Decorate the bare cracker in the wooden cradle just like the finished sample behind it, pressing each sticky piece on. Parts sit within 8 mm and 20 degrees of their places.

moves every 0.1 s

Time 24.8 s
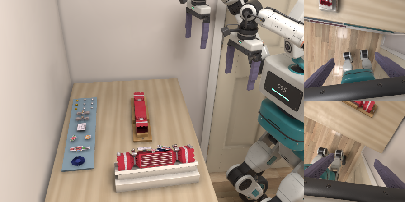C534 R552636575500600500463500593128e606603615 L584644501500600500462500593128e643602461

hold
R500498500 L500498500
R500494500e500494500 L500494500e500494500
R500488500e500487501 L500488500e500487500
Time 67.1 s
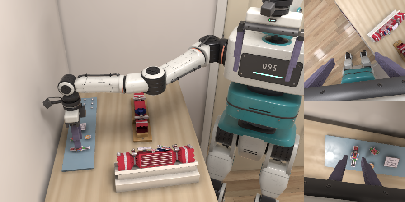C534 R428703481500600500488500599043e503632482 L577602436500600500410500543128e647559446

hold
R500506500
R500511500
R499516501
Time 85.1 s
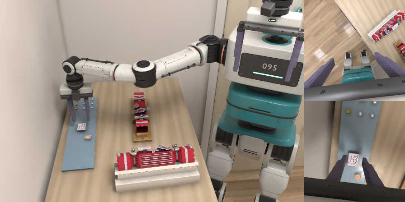C534 R424702518501600501599499512049e495631493 L577602436500600500410500543128e648559446

hold
hold
hold
hold
Re499491500
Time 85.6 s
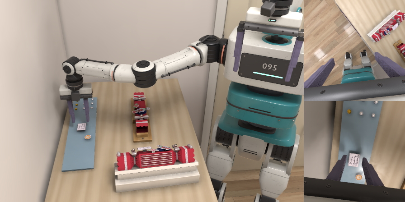C534 R424703518500600500599500512049e494631493 L577602436500600500410500543128e647559446

Re499483500
hold
Re500493500
hold
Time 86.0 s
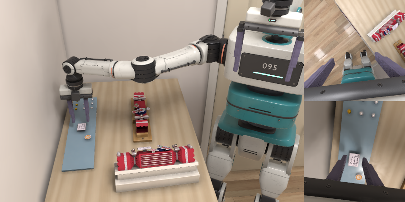C534 R424703518500600500599500512049e494626493 L577602436500600500410500543128e648559446

hold
hold
R499508500
R500515500
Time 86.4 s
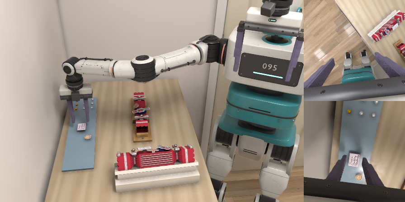C534 R423704518500600500599500512049e494627493 L577602436500600500410500543128e647559446

R500517500
R500514500
R500507500
R500502500
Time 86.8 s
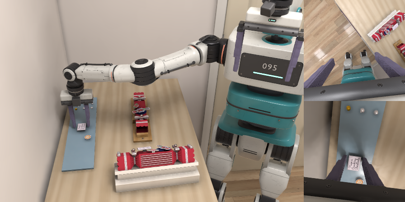C534 R423709518500600500599500512049e494630494 L577602436500600500410500543128e647559446

hold
R500500500500500500487
hold
hold
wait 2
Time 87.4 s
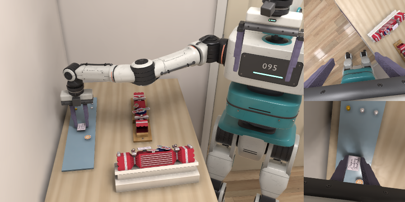C534 R424710518500600500599500512038e494630494 L577602436500600500410500543128e647559446

hold
hold
hold
hold
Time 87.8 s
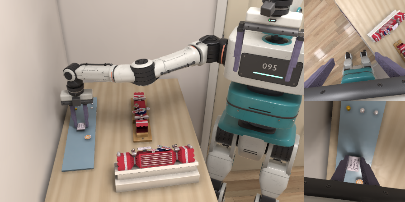C534 R423709518500600500599500512037e494630494 L577602436500600500410500543128e647559446

hold
hold
hold
hold
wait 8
